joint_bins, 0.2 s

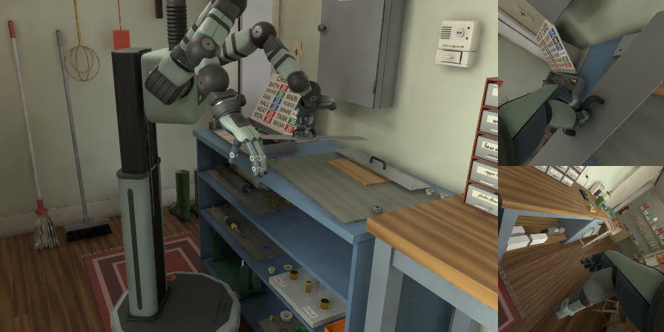R joints 141 5 -78 121 -50 3 -4, 343 -538 247, 0 0 -100, 77 -64 0, 81, tips 13 -10 103, 18 89 104, 3 90 105, -11 90 102. L joints 121 -17 29 79 72 -44 80, 491 137 141, 0 0 -100, 17 -99 0, 0, tips 14 -40 103, 18 -43 106, 5 -37 103, -10 -36 101. Torso joints 754. Base. Camera 439 -1436 566, -9 94 -33, 99 10 1

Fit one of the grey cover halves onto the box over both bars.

128 128 128 128 128 128 128 255 128 128 128 128 128 128 128 128 128 128 128 128 129 131 131 132 130 128 134 0 128 128 128 128 128 128 128 128 128 128 128 128 128 128 128 128
